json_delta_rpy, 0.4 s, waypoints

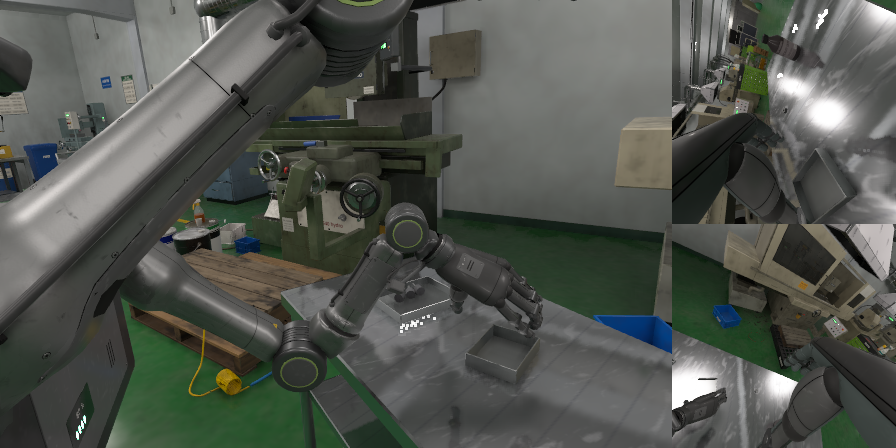R 710 -10 1427, 0 0 -100, 100 0 0, 114, tips 18 -13 147, 25 124 148, 5 125 149, -15 125 145, -33 123 122. L 766 122 905, 47 32 -82, -56 83 0, 114, tips 18 13 147, 25 -123 149, 5 -125 150, -15 -125 145, -34 -123 122. Camera 338 -490 1310, 22 93 -28, 97 -25 -7

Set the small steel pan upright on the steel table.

{"done": true}
